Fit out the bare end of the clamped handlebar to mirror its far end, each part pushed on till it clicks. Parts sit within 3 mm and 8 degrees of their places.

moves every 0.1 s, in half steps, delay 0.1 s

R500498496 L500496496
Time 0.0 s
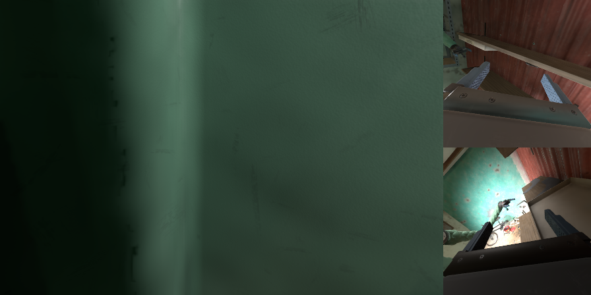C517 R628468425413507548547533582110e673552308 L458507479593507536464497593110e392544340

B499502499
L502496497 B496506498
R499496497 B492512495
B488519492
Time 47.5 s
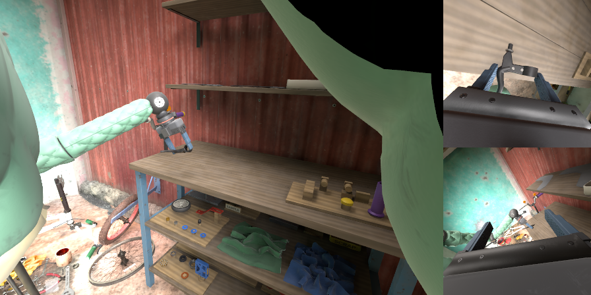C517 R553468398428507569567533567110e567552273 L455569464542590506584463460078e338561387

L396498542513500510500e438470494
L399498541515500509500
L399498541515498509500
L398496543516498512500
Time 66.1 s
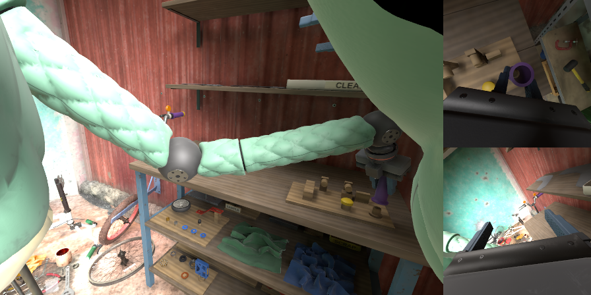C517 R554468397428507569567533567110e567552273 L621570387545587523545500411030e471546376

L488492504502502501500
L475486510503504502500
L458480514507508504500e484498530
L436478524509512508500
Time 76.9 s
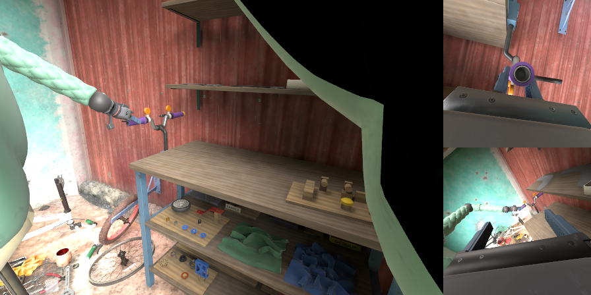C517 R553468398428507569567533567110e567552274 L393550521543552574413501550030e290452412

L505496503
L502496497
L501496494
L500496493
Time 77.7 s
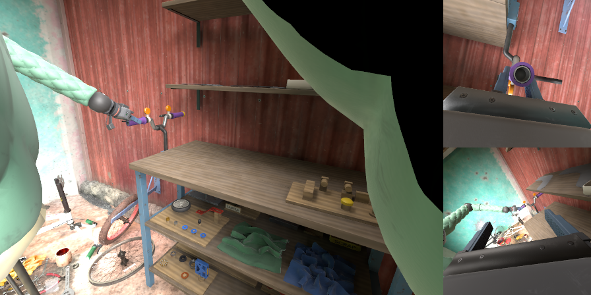C517 R554468398428507569567533567110e568552273 L393550521543551574413501550030e289450411

hold
L498496492501500498516
hold
hold
hold
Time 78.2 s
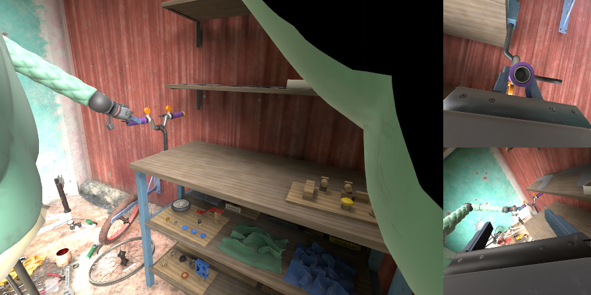C517 R553468398428507569567533567110e567552273 L393551520543551574413501550046e289450411

L499492494
L498492492
L495484490
L492470483501498498500
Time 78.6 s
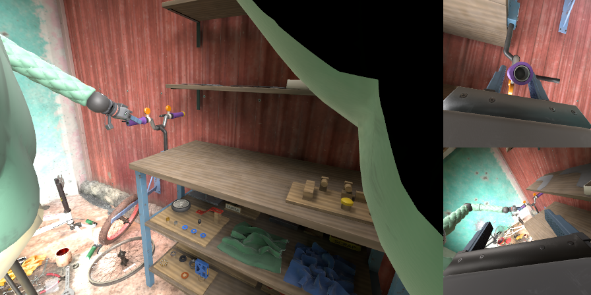C517 R553468398428507569567533567110e567552273 L392550519544550575413501550046e288449410

L490450478499494497500
L490432475496492495500
L500422474495488492500
L511418471494484491500e491476485
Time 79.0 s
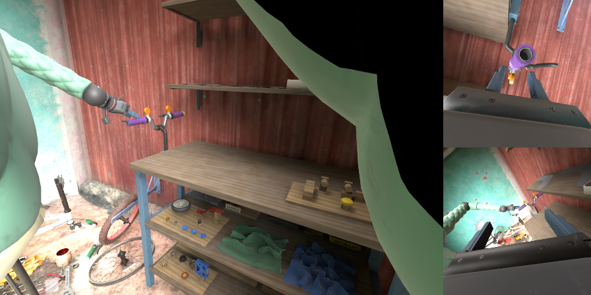C517 R553468398428507569567533567110e568552273 L390538515541550576411504546046e285439405

L527422467490482489500
L543436465490480486500
L558458460488478485500
L572478455486478484500
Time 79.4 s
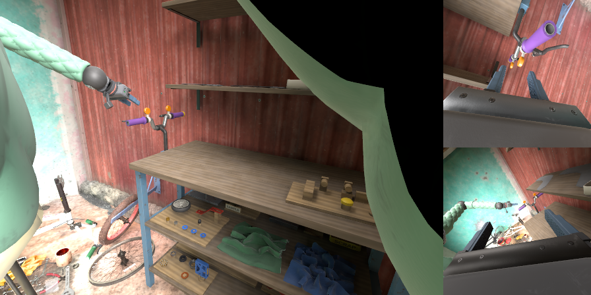C517 R554468398428507569567533567110e568552273 L397524508535553578406515531046e284437404

L581496454485480486500
L587508451483480485500
L590516450486480484500
L590522450486480484500
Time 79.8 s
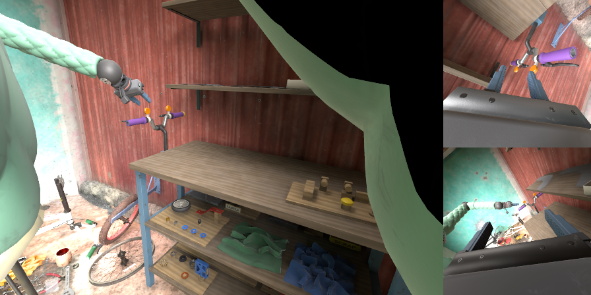C517 R553468398428507569567533567110e568552273 L415524499529558576405529514046e290450413

L593528449486480484500
L592530451485482486500
L590532450485482486500
L591532448486482484500e579598547
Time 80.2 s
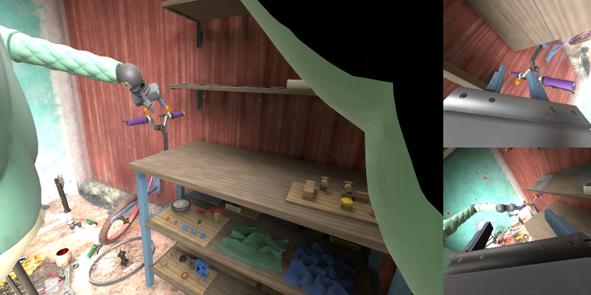C517 R553468398428507569567533567110e568552273 L435531489525564573408540496046e302471423

L588532449486482484500
L587530451485482486500
L587532451483482485508
L589532447484482483500
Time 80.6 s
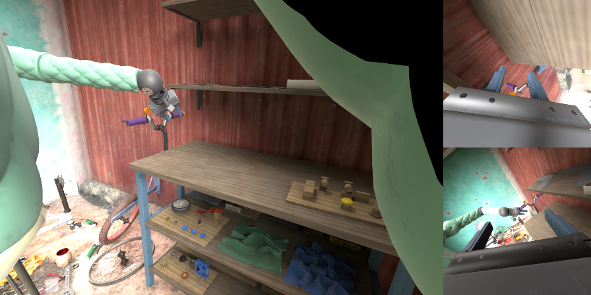C517 R553468398428507569567533567110e567552273 L452538479522568569414547481046e315485429

L589532447486480484500
L589530447485480486500
L588528446483480485500
L588526446484480483500
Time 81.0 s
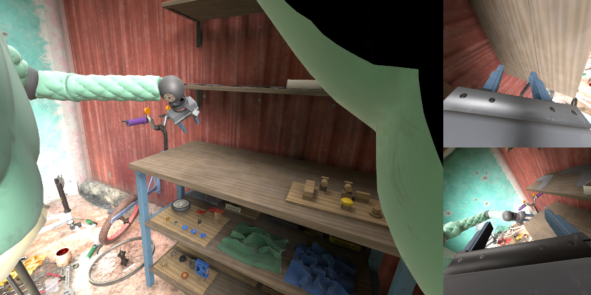C517 R554468398428507569567533567110e567552273 L474546467521575563426554461054e339509433

L586526445484480483500
L586524445483480485500
L587522443483480485500
L585520447484480483500
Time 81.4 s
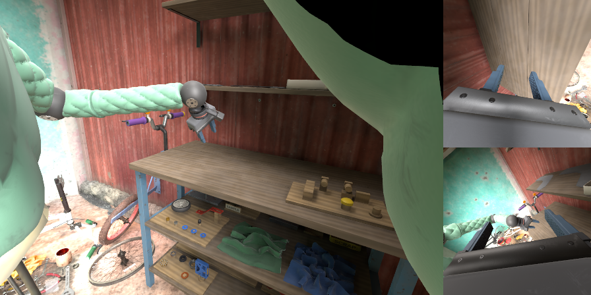C517 R553468398428507569567533567110e567552273 L493553456521580557440556443054e359524432

L584520444484478483500
L586520441483478482500
L585518442483478482500e597552473
L584516444484478483500
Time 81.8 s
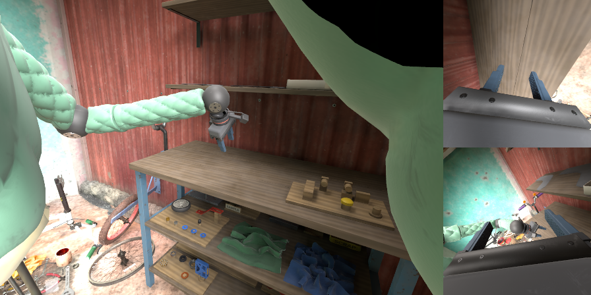C517 R554468398428507569567533567110e567552273 L512558444522584550457554428054e378537427

L585514442483478485500
L583514443482478484500
L585514442483478482500
L583512443483478482500
